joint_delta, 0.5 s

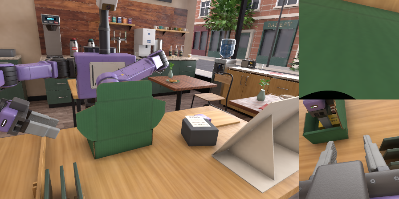R joints 94 47 87 52 7 -110 -53, 613 -264 153, -5 86 -50, 100 6 0, 52. L joints 107 -5 68 64 -37 -92 94, 521 -84 36, -1 0 -100, 6 -100 0, 54. Torso joints 682. Base. Camera 1132 -217 401, -85 41 -31, 42 91 5

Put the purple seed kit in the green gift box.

R500500500500500500499500 L485502493508474525492512 B500500500
